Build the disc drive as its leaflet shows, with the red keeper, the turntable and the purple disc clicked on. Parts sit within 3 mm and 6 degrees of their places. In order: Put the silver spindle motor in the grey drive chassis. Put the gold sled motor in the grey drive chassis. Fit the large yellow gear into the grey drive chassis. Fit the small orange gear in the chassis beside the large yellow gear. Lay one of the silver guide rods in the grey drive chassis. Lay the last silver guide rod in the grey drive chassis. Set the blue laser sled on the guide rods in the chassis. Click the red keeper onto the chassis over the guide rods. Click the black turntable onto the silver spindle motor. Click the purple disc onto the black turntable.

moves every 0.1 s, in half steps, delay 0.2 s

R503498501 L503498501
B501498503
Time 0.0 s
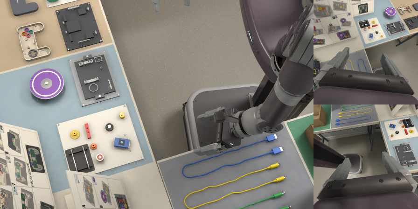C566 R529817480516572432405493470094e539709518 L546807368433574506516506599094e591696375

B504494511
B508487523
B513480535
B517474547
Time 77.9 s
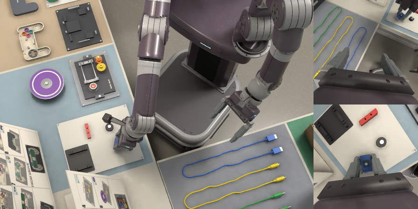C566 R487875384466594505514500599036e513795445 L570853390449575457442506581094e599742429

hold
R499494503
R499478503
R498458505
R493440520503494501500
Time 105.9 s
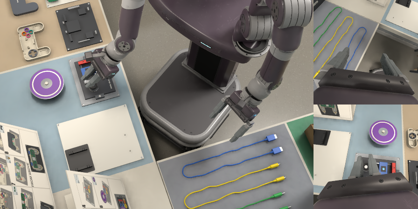C566 R457859431440577479446481582019e505755476 L570853390449575457442506581094e599742430

R477500496536502514500
R476500494535502512500
R477502496535502512500
R479500495536502514500
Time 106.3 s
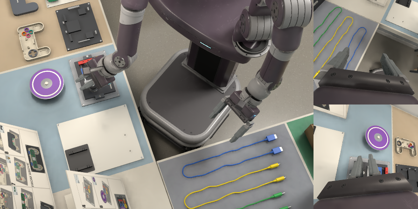C566 R452859430433574500451455575019e503759465 L570853390449575457442506581094e599742430

R479500495536502514500
R477500496533504513500
R477502496533504513500
R477502496536502514500
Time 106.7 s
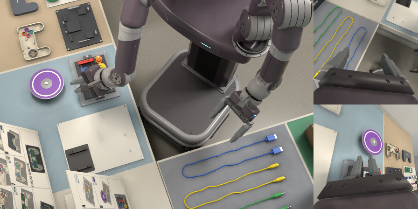C566 R448859428427565519457434561019e502768457 L570853390449575457442506581094e599742430

R477502496536502514500
R477500496534502515500
R477500496533502513500
R478502498535502512500
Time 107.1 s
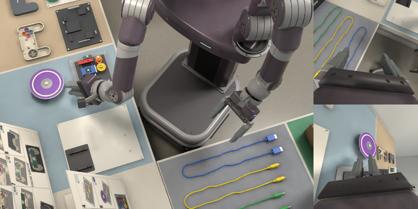C566 R443860427422551536465417543019e501780449 L570853390449575457442506581094e599742430

R478502498533502513500
R480502499530500512500
R486506501521500509500
R492508501511500506500
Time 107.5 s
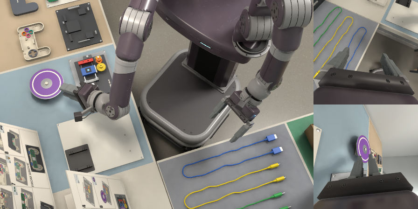C566 R438860426419534548473406522019e499793445 L570853390449575457442506581094e599742430

R496506501
hold
hold
hold
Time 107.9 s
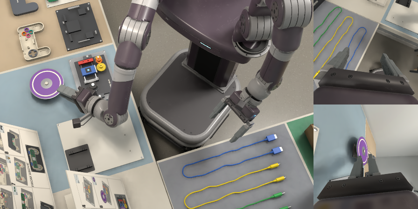C566 R437862426418527550477404514019e499798444 L570853390449575457442506581094e599742430

R498508507500500500540
R494516511500500500540
R485514517500500500540
R478506519499500498512
R479500517
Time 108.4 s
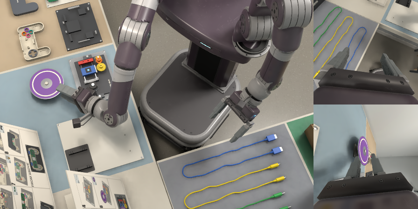C566 R436864427418527550477404514059e498800445 L570853390449575457442506581094e599742430

R484500513500500500500
hold
R497500503
hold
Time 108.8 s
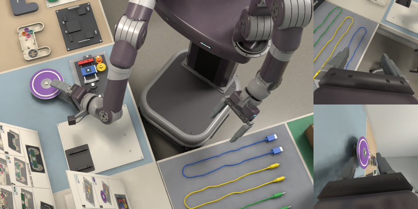C566 R432865430418528550476404514061e495799446 L570853390449575457442506581094e599742430

hold
hold
R501498502500500500460
R501498502500500500460
R501498502500500500460
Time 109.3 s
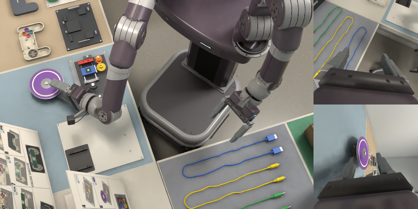C566 R432865430418527550477404514059e495799446 L570853390449575457442506581094e599742430

R499498503500500500472
hold
hold
R503490503
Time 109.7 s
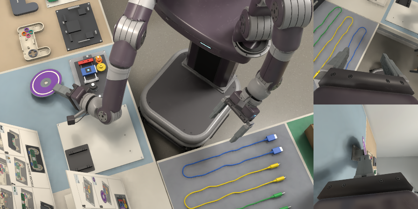C566 R432865430418527550477404514000e495799446 L570853390449575457442506581094e599742430

R506474504500498500500
R524470506499488503500
R553482509500476504500
R576496513502466506500
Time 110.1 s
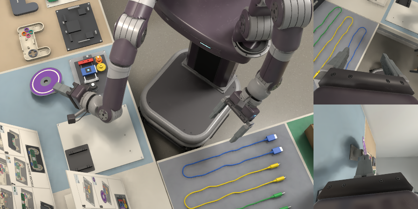C566 R433861430416527547477404513000e497794446 L570853390449575457442506581094e599742430

R584500512503462507500
R582500513501462508500
R583500515500464506500
R581500516502464506500
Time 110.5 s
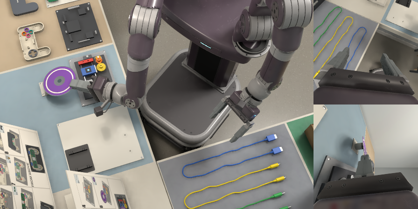C566 R450860432405522524479402507000e510785448 L571853390449575457442506581094e599742430

R583500515503462507500
R579500515501464508500
R574502514501466508500
R556506512500474506500
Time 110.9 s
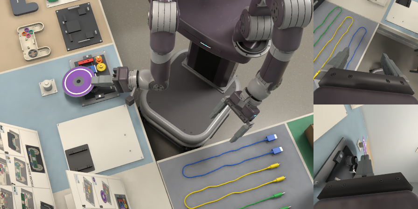C566 R467860435401517497483401500000e523783451 L570853390449575457442506581094e599742430

R531512507
R510512505500496500500
R501508502
hold
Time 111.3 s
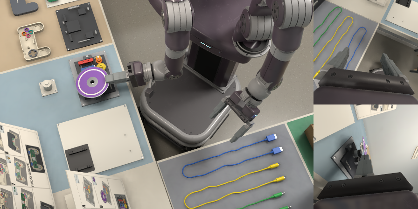C566 R474862436402514486486401498000e530786452 L571853390449575457442506581094e599742430

hold
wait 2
R501504502
R501510502
R499512503
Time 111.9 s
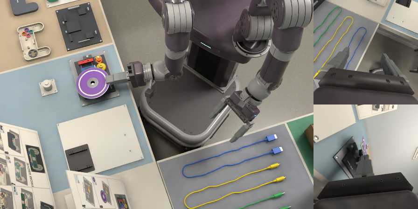C566 R474863436402514485486401498000e531786452 L571853390449575457442506581094e599742430

R499510503
hold
hold
hold
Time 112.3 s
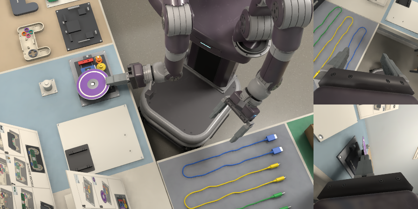C566 R474865436402514485486401498000e531788451 L571853390449575457442506581094e599742430

R501500502500500500531
hold
hold
hold
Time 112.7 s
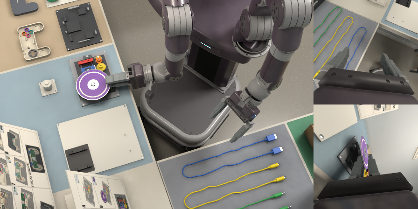C566 R475865436402514485487401498031e531789451 L571853390449575457442506581094e599742430

R508498503
R524498506
R530486506497500499500
R521462505494502496500
R505454502486506491500
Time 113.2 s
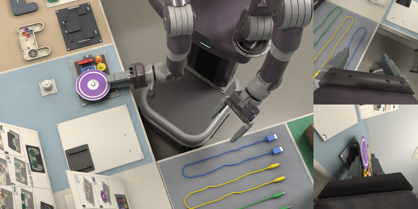C566 R478865437402514485486401498031e534788452 L570853390449575457442506581094e599742430

R494464500477512485500
R485480499474514482500
R484488498471514481500
R483494496471514481500
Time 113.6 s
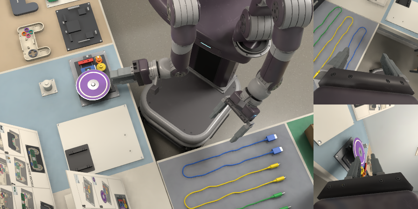C566 R479858437403520489479403511031e532777455 L570853390449574457442506581094e599742430

R484494498471514481500
R482496498471514481500
R483496500469514482500
R483496500469514482500
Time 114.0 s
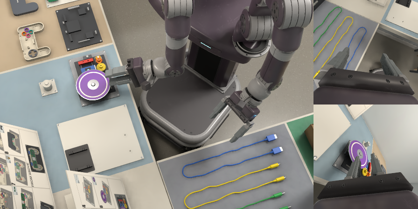C566 R475856436405532493468411532031e528771457 L571853390449575457442506581094e599742430

R485494499471514481500
R483494500471514479500
R483496500471514479500
R483496500471514481500
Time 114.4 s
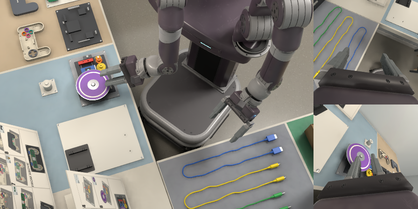C566 R472856435410543494461425554031e523765461 L570853390449575457442506581094e599742430

R485496499471512481500
R483496500471512481500
R483498500471514481500
R484498502471514481500
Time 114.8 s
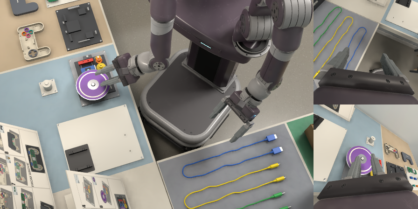C566 R468855434416554492457445572031e518759466 L570853390449575457442506581094e599742430

R484496502471514481500
R483496500471514481500
R483498500471514481500
R486500501471512481500
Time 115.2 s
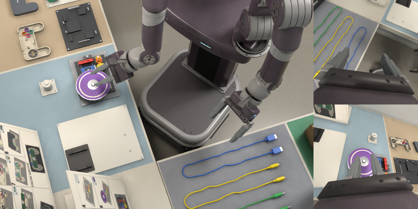C566 R465855434423563488459467585031e513756471 L570853390449575457442506581094e599742430

R486500501471512481500
R486510503474512482500
R490528502480510486500
R494536500488506492500
